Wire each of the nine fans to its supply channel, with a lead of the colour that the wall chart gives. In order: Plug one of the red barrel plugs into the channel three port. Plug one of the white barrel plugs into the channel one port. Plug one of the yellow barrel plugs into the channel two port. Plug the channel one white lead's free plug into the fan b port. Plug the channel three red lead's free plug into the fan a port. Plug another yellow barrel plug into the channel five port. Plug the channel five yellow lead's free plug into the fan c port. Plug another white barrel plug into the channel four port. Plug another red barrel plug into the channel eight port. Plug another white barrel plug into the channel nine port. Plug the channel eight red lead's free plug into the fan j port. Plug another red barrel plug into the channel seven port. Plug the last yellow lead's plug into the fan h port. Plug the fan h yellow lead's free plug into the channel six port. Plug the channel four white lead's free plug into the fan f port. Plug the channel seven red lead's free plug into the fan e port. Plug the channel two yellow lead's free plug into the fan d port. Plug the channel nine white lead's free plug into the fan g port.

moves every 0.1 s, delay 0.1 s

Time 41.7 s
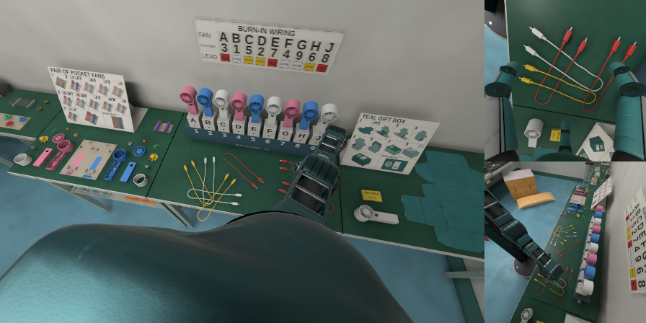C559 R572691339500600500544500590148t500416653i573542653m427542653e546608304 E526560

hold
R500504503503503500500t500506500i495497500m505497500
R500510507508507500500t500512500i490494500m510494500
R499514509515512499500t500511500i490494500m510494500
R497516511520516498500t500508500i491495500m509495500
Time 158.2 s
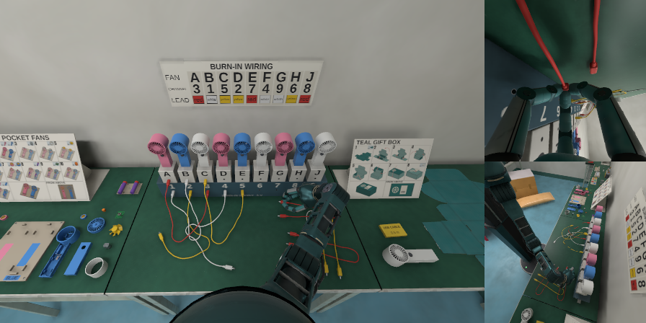C545 R546676365432570522440464428001t500487650i512507651m499500644e534630288 E500546

Ri477485482
R500499500500501501500i478485482
R502496495500506502500i478485482m506496497
R505493488500513502500i478484482
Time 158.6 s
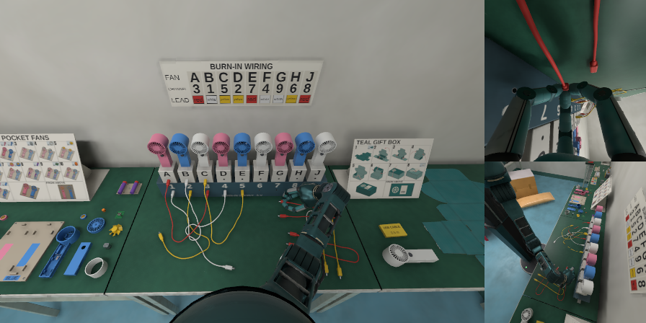C545 R546675365432569523440464429001t500487650i512507651m499500644e534629287 E500546

R508492483501522503500i478484482m505497497
R510493482501527503500t501520488i476483481m507496496
R510496485501530503500t501523486i473481477m510494493
R509499491502531503500t501525483i470480473m513492490
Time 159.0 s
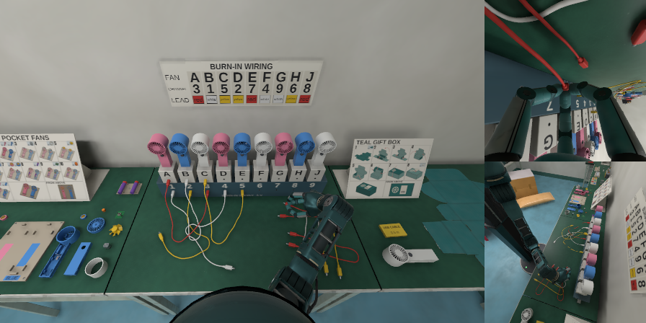C545 R550672359441567545421462452001t500487650i512507651m499500644e529638277 E500546

R508501495503531502500t501526482i469479471m514491489
R506501498503531502500t501526482i469479471
R505500501504531502500t501526482i469478471
R505500505504531501500t501522486i475481478m508495495
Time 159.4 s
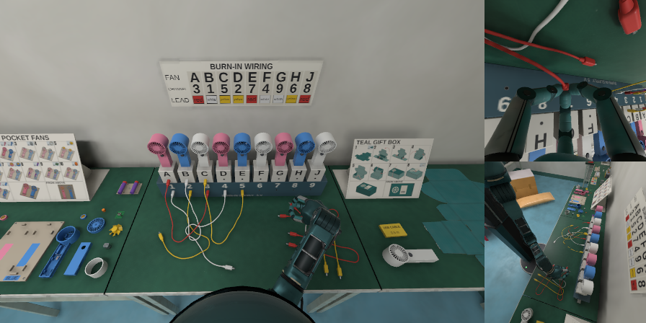C545 R554672358466563570409460491001t500488650i512507651m500500644e519645266 E500546

R504501510504529501500t501519489i479483482m504497498
R504501514505527501500t501520488i477482480m505496497
R503501513504522501500t501519488i478482481m504497498
R502500511504517500500t501519488i478482481m504497498
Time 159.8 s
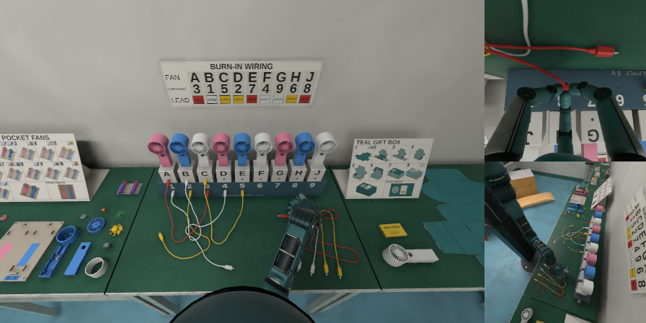C545 R557672363497557582413459526001t500487651i512507651m499500644e512647263 E500546

R501499506502509500500t501519488i478482481m503497498
R500500502501503500500t501519488i478482481
Rt501519488i478482481m503498499
Rt501520488i478481481
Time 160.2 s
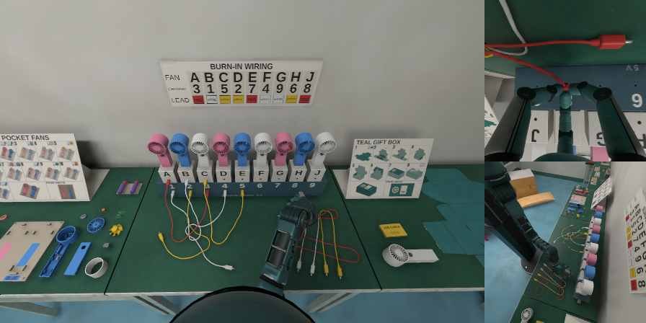C545 R557672365507555583416458535001t500487650i512507651m499500644e511647265 E500546

R500500501t501520488i478481481m503498499
R501501508t501520488i478481481
R501501515t501520488i478481481
R500501516t501520488i478481481m503498499
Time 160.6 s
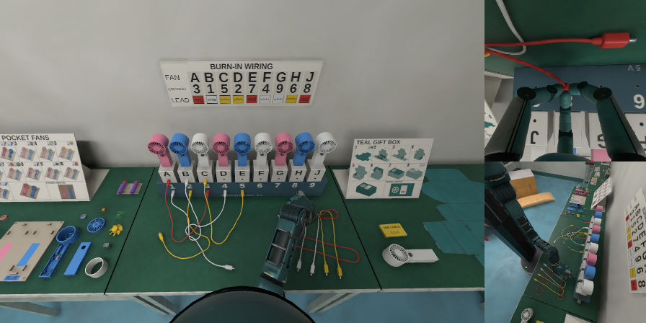C545 R557672367507555583416458535002t500487650i512507651m499501645e511646266 E500546

R500501514t501520488i478481481
R500501510t501520487i478481480m502498499
R500500507t501520487i478481480m502498499
R499501504t501520487i478480480m502498499
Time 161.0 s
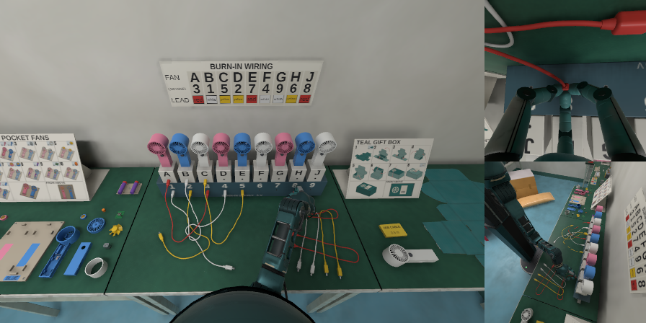C545 R557673372507555583416458535002t500487650i512507651m499501645e513645270 E500546

R500501504t501520487i478481480m502498499
R500501506t501520487i478480480m502498499
R500500507t501523485i475479477m505496497
R500500507t501526482i472477473m508494494
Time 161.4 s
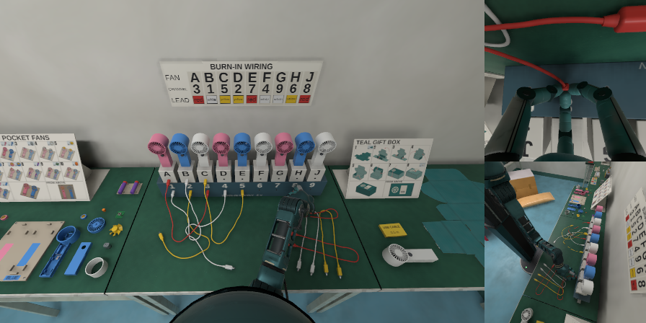C545 R557673374507555583416458535002t500488650i511507651m499501645e513644272 E500546

R500500506500500500500t501528480i470476469m511492492
Rt501528480i470476469m511493492
Rt501528480i470476469m511493492
Rt501527481i469476469m511493493
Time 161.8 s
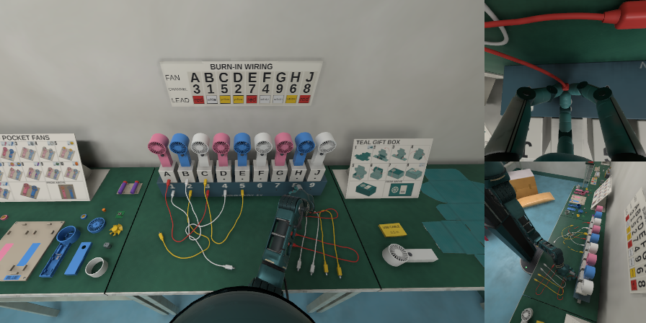C545 R557673375507555583416458535001t500488650i511507650m499501644e513644273 E500546

R500500507t501527481i469476469m510493493
R500501509t501527481i469476469m510493493
R500501511t501528480i469476469m510493493
R500501513t501528480i469475468m510493493
R500501512t501527481i469475468m510493493
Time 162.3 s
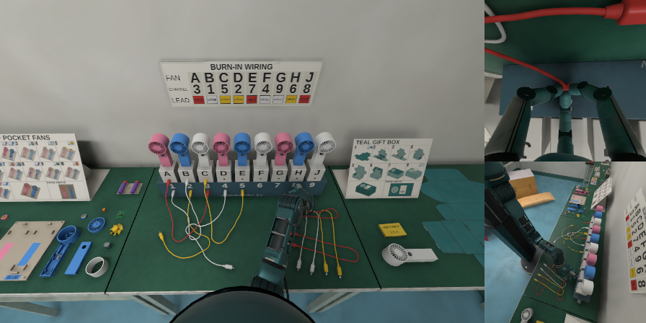C545 R557673376507555583416458535001t500488650i511507650m499501644e514644275 E500546

Rt500525484i468482473m518489484
R500501505
R500501501
R500501498
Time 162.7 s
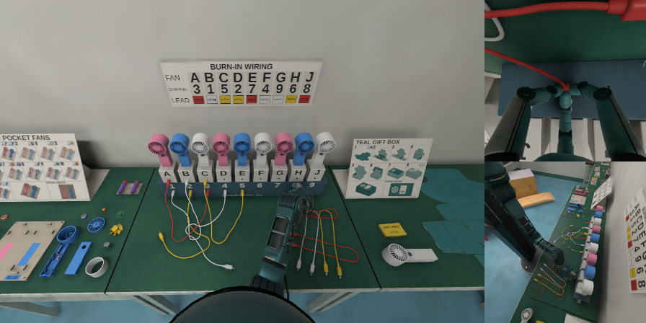C545 R557673376507555583416458535001t500488650i511507650m499500644e514643275 E500546

R500501497
R500501497
hold
R500501497
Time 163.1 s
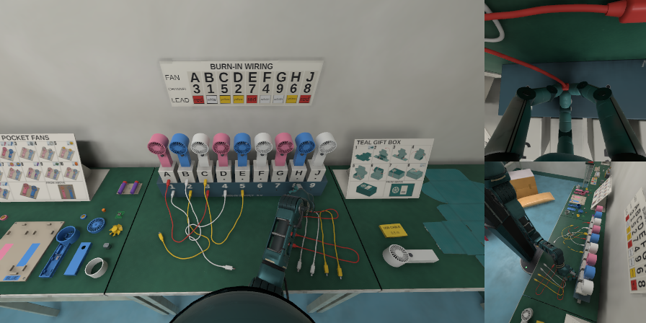C545 R557673375507555583416458534001t500488650i511507651m500500644e513644273 E500546

hold
Rt500520488i475485481m514492488
R500501498t500507497i491495495m505497497
R500501499t500499500i501500500m499500500
Rt500499500m499501500
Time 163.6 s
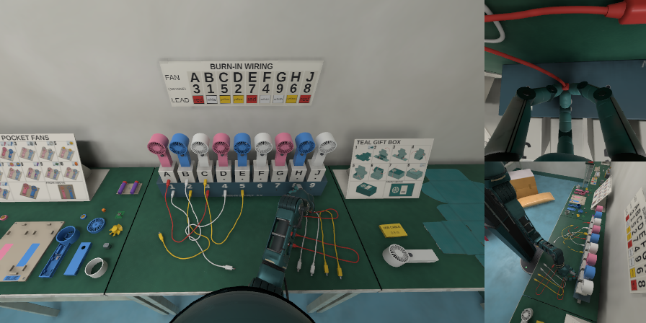C545 R557673375507555583416458535002t500487651i512507651m500500644e513644273 E500546

R500501500t500499499i501501499m498501500
Rt500498499i501501499m497502500
Rt500495500i504502500m492505502
Rt500493501i506503501m488507505
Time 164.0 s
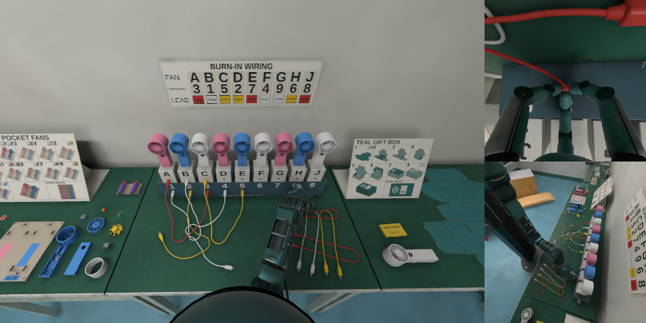C545 R557673375507555583416458535007t500484650i514508651m497502644e513644273 E500546

Rt500495502m488507507
R500499500i503502501m490506505
R500497497t500499501m493504503
R499494493m493504503
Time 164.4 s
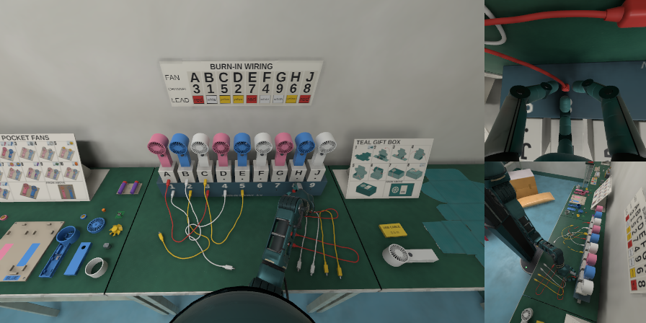C545 R557673375507555583416458535024t500478652i519511652m486508650e513644273 E500546

R498490488m493504503
R498486483498499500500m497502501
R500489481491495499500m500500501
R502495480484490497500m501499500
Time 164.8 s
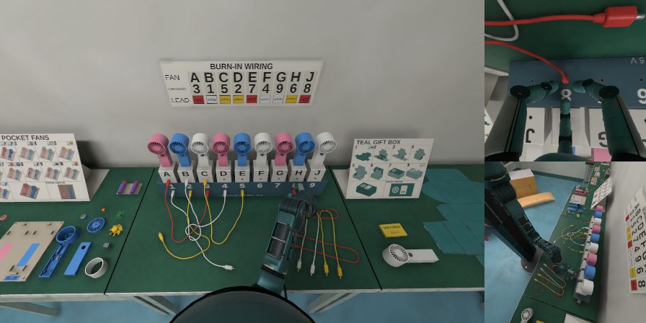C545 R557668369506557582416459535030t500477652i520511652m479512653e513645269 E500546

R505500480479487497500
R506504479475486497500
R505505479474485497500
R505506479474485497500
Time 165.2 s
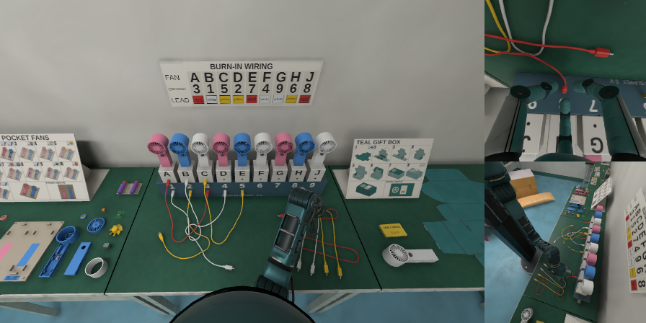C545 R558669359496580560408474529029t500477653i520511652m480512653e516643274 E500546

R505506479475485498500
R504504478475485499500
R504503477474485499500
R504502477474485500500
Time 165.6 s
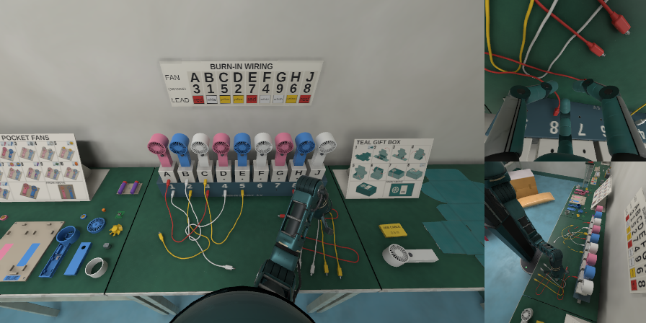C545 R560672348488596524402484515029t500477653i520511652m480512653e521638282 E500546

R503501475475485500500
R503500474475485501500
R503500473475484502500
R504500473475484504500
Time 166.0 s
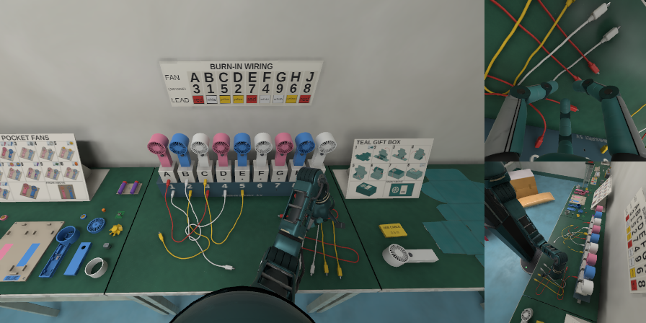C545 R561672337486598484401486499029t500477653i520511652m480512653e523634288 E500546

R504502472475485505500
R504503472475486506500
R504504473476486506500
R503504474478486506500
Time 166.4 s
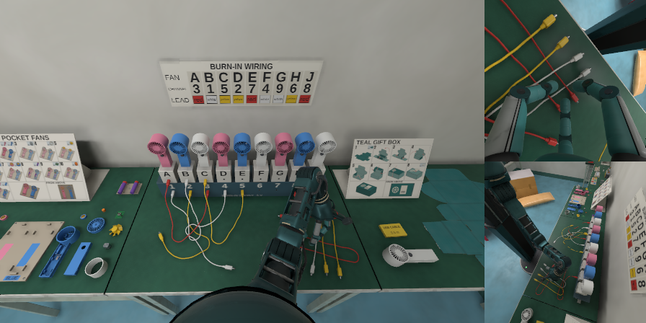C545 R563673323486584447405474484029t500477653i520511652m480512653e525630292 E500546

R502504479481489505500
R501503485486492503500
R501501492493495501500
hold
